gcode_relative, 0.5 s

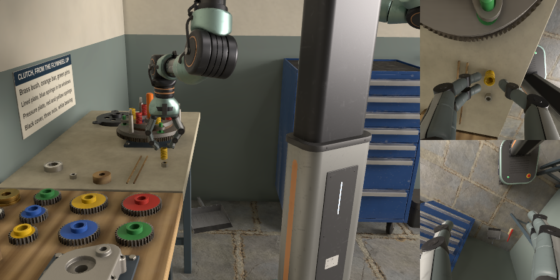R 301 -339 227, 0 0 -100, 0 100 0, 126, tips 0 -75 146, 12 74 147, -12 74 147. L 269 294 50, 1 3 -100, -34 -94 -3, 30, tips 0 24 146, 12 -23 147, -12 -23 147. Base. Camera -804 709 455, 83 -45 -32, -47 -88 1

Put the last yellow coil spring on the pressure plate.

T2 G91 G1 X0.4 Y-0.1 Z-11.2 A0.0 B0.0 C0.0 S17.6
T2 M100 (thumb) 0.0 -5.4 -0.3
T2 M100 (index) 0.0 7.1 0.0
T2 M100 (middle) 0.0 5.8 -0.1
